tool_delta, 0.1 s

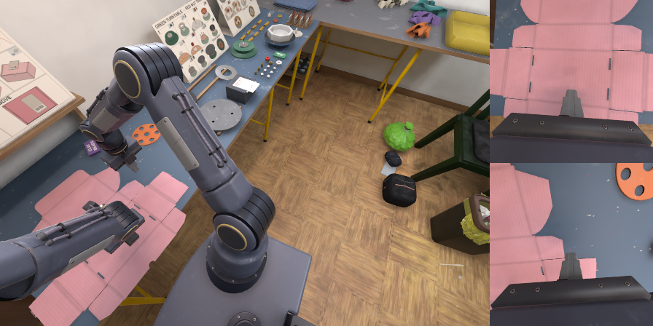R -402 653 401, 0 100 -1, 54 1 84, 0. L -366 659 163, -39 92 9, 53 14 84, 0. Base. Head -66 57. Camera 730, 0 84 54, 100 0 0

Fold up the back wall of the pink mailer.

R500499512500500500501 L491501519502506501500 B500500500
